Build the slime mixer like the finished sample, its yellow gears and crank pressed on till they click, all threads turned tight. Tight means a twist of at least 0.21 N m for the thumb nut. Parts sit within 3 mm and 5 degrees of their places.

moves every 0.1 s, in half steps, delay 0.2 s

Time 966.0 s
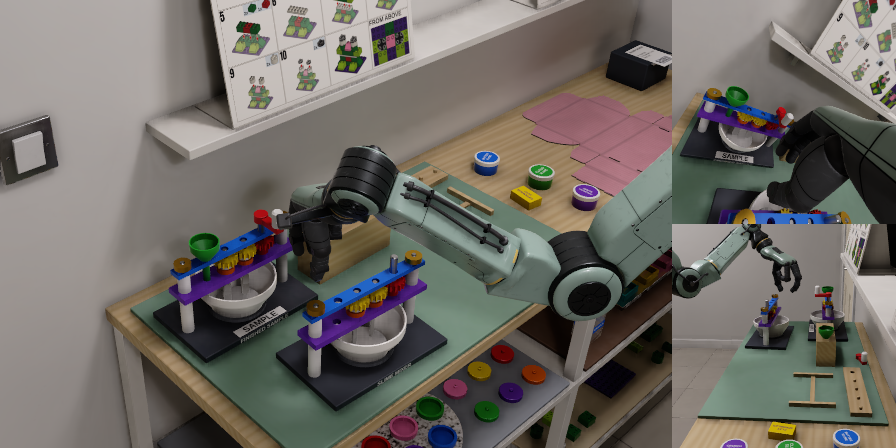C535 R496702523495600507475492596040t519527648i531585650m508586650r487548579e587686494

R512524597500520504500
R508524597502512503500
R505524597504506502500
R503524598504502500500
R500524597506498498500
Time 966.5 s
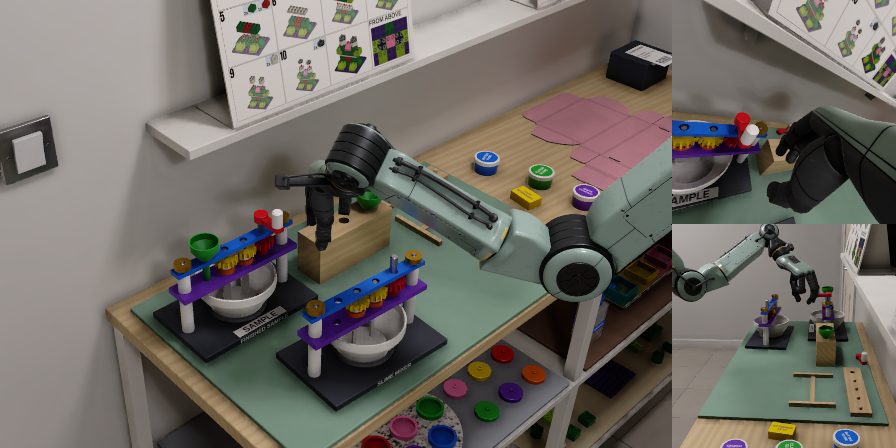C535 R499708550492599508493492599040t519527648i531585650m508586650r487548579e589687505

R500524597506498498500
R500524597506498498500
R500524597
R502524596502500503500
R505526597500502507500
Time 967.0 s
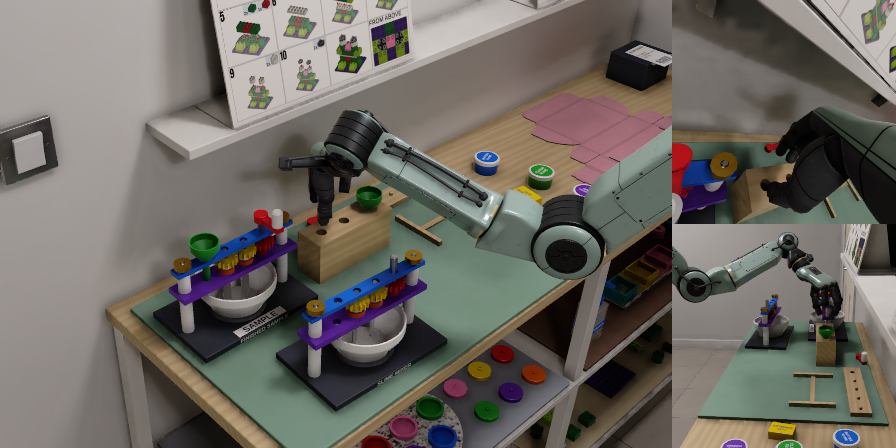C535 R499715577494599511492488599040t519527648i531585650m508586650r487548579e588684516

R509528599496506509500
R512530597493508512500
R515534590490512514500
R514534581489514516500
R509536551493508512500
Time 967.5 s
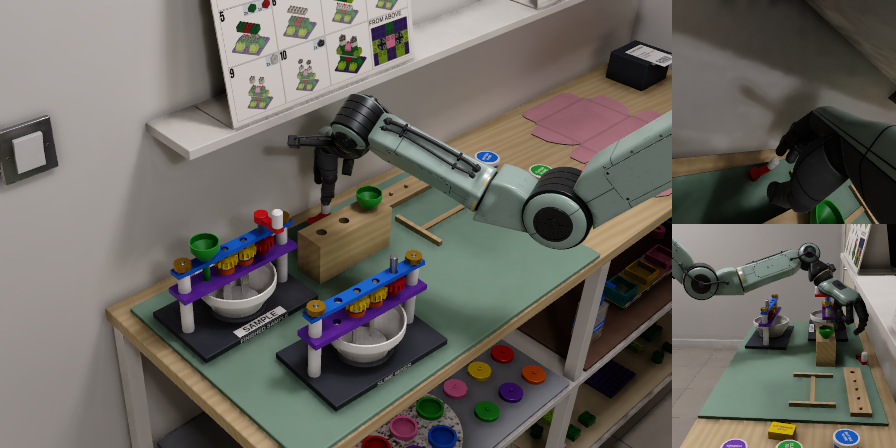C535 R501723604487599507498492600040t519527648i531585650m508586650r487548579e588680529

R503534519497502507500
R501522502
hold
hold
hold
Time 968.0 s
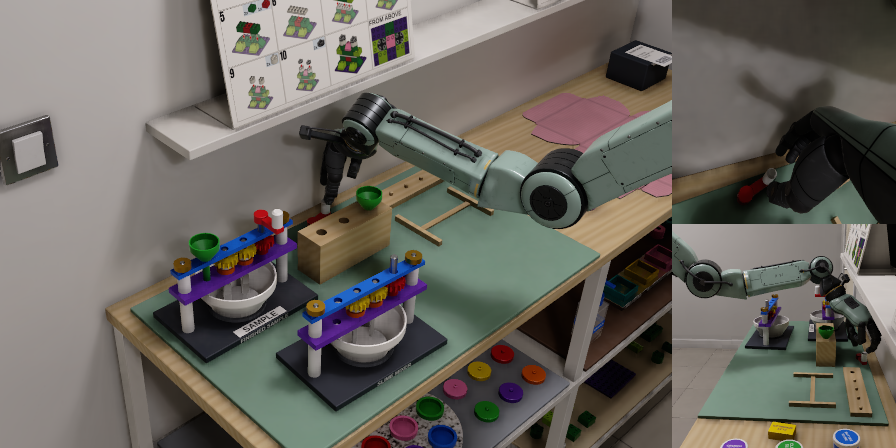C535 R503731613480598503504498600040t519527648i531585650m508586650r487548579e589678533

R496516500t500501500i500499500m500498500
R491532501499498498500t500504500i500496500m500495500
R489536502i500496500m500495500
R492530503t500504500i500496500m500495500
R497516499t500503500i500496500m500495500
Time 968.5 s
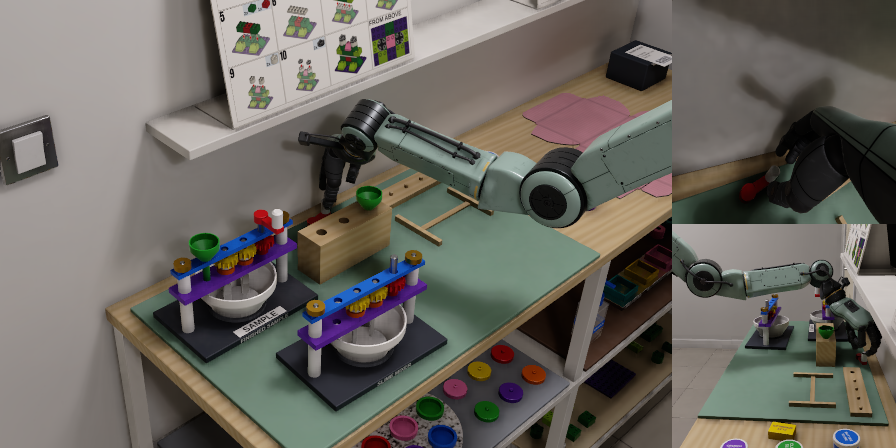C535 R502735613481598503503498600035t519529648i531583650m508582650r487548579e587677534

Rt500503500i500496500m500495500
R502500499t500503500i500495500m500495500
R500500500t500503500i500495500m500495500
Rt500503500i500495500m500495500
Rt500504500i500495500m500495500
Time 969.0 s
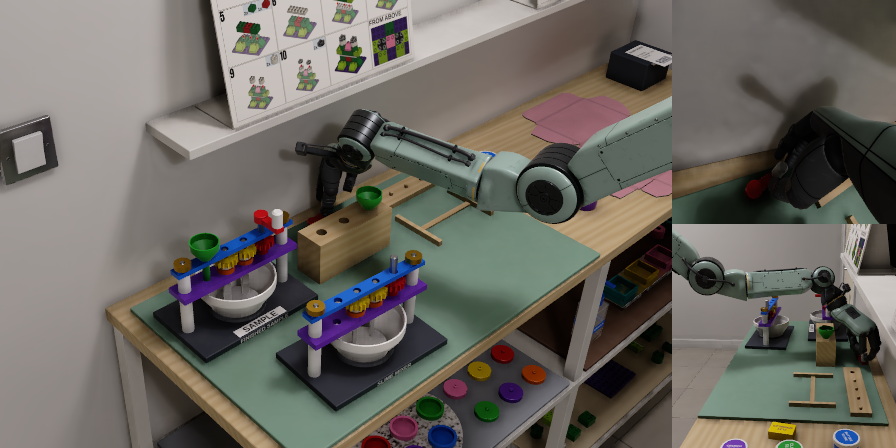C535 R501739613481598503503498600023t520533648i531576650m508575650r487548579e587676534

Rt500504500i500495500m500494500
Rt500504500i500495500m500494500
Rt500504500i500495500m500494499
Rt500499500i500495500m500500499
Rt500501500i500498500m500498499
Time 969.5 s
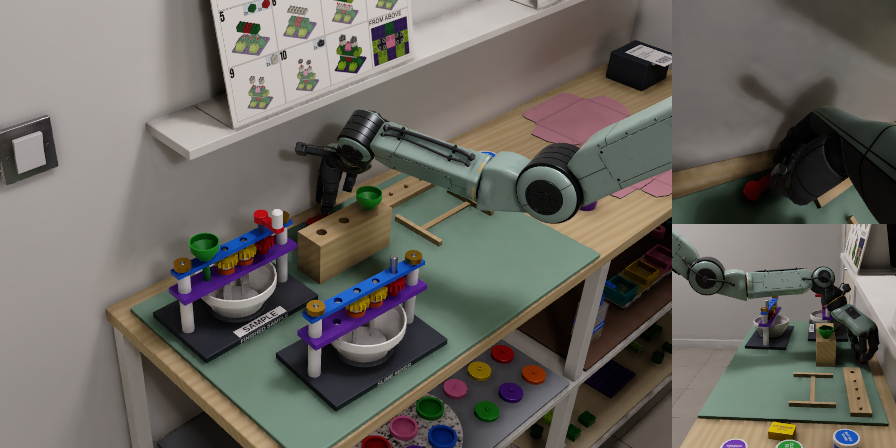C535 R501738613481598503503498600012t520538649i531569650m508567651r487548579e587676534

Rt500507498i499498499m500496498
Rt501511497i499497498m500494498r500500497
Rr500500496
Rt500510498
Ri499496499r500500496
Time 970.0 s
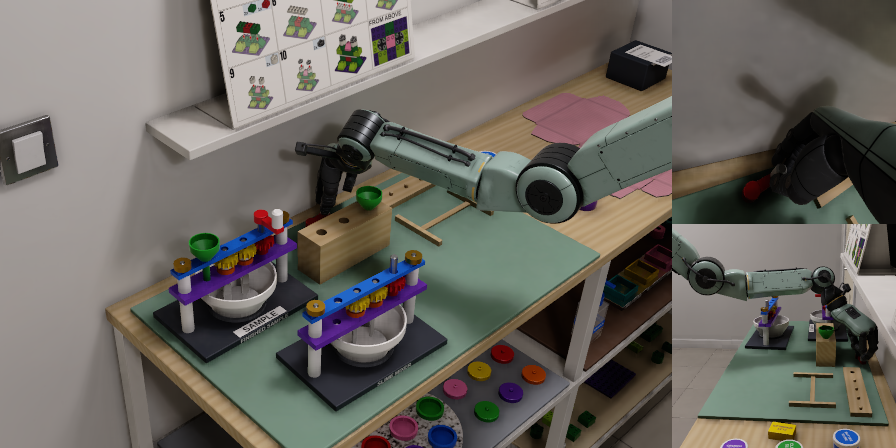C535 R501739613481598503503498600009t520538648i531567650m508566650r487548578e587676534

hold
Rm499494498r500500497
Rr500501497
hold
R500494500r500501497
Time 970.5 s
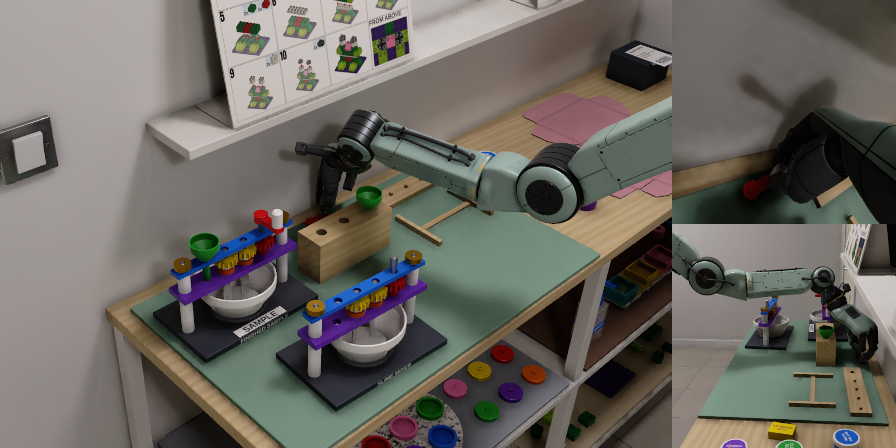C535 R501738613481598503503498600009t520539649i531567650m508566650r487548572e587676534

R501486497
R499470487502496503500r500501498
R498454471503492505500
R503444456504488507500
R507440448504488507500t500511497i499495498m500494497r500502499
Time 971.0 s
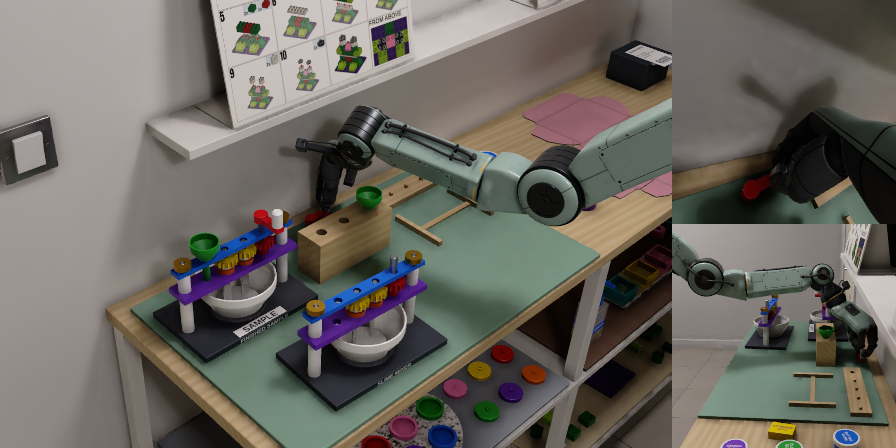C535 R501734611480598503501497600009t520539649i531567650m508566651r487550569e589680531

R514436444503488505500t500513496i499494498m500493497
R520430438502488503500
R529430434500488500500
R536430434496488498500m499493496
R540434432495486496500
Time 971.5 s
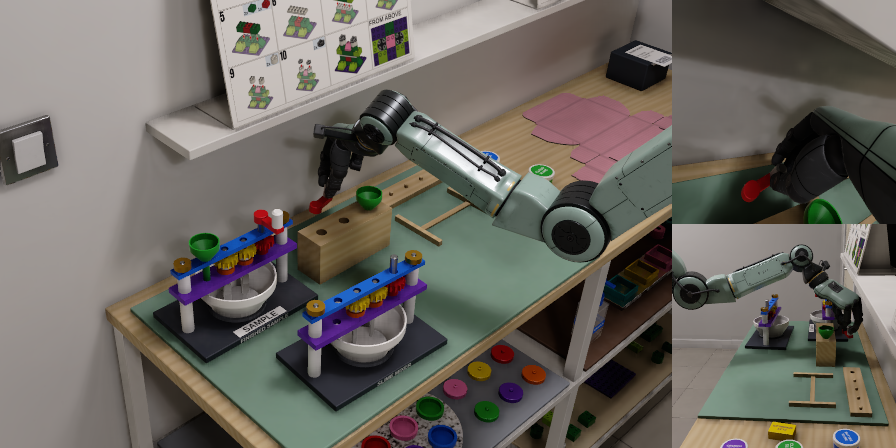C535 R504716596474597505490493599008t520539649i531567650m508566651r487552567e598689522

R541442426497484495500
R541454419497480495500
R539462413498476497500
R539470409500472496500
R538474407498472494500
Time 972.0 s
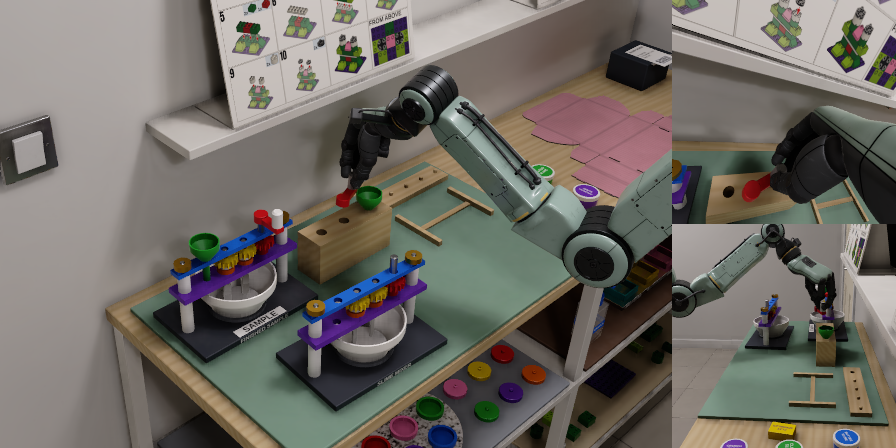C535 R515700575476597499475495597008t520539649i531567650m508566650r487552567e606695515

R535474406498474494500
R533470407500478496500
R530466410498486497500
R528464413
R521478432498500497500
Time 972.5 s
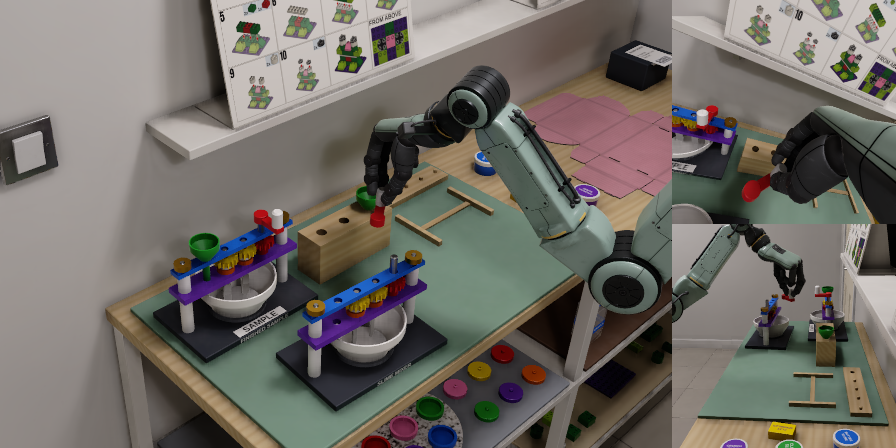C535 R525692550480598495454495588008t520539649i531567650m508566650r487552567e612699506

R510504460
R504516483
Rt501511497m500494497
R500502500497500499500t500509498i499496499m500495498
hold
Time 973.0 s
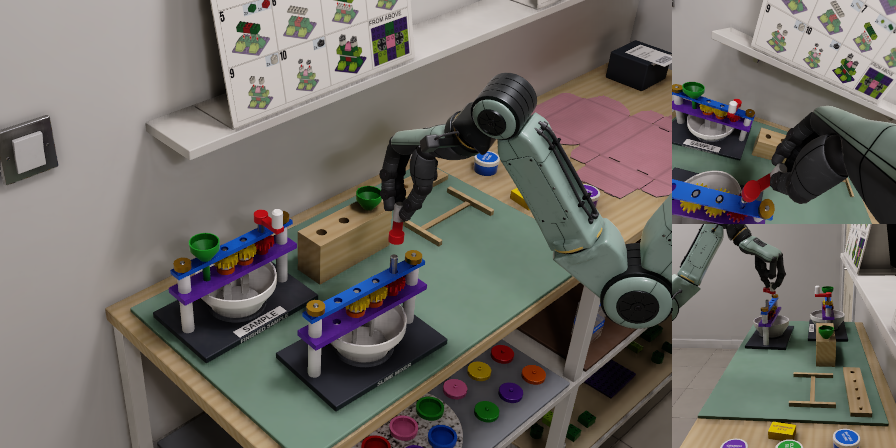C535 R529690537482598494453496588008t520539649i531567650m508566650r487552567e614700502

Ri499496498
R498508501499500498500
R498520501500500496500
R497528502500500496500
R496526500500500496500
